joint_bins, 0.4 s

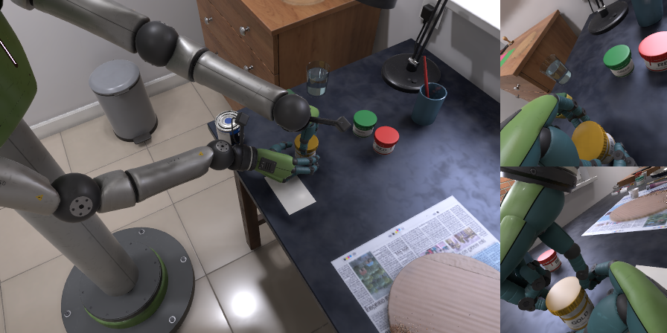R joints 35 -12 -52 41 -55 -30 158, 675 152 29, 54 70 -48, 80 -60 3, 72, tips 15 3 125, 24 90 126, 6 90 125, -10 40 66, -21 39 60. L joints 59 -1 -51 32 7 -92 107, 688 167 63, 0 -1 -100, -20 -98 1, 52, tips 15 -12 124, 24 -78 126, 6 -79 125, -10 -43 56, -22 -42 51. Camera 681 -486 823, -13 59 -80, 99 12 -7

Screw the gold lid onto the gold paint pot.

133 128 116 119 128 127 143 192 128 128 128 128 128 128 128 128 128 128 128 128 128 128 128 128 127 128 124 128 131 128 99 128 128 128 127 128 127 128 128 128 128 128 128 127 127 127
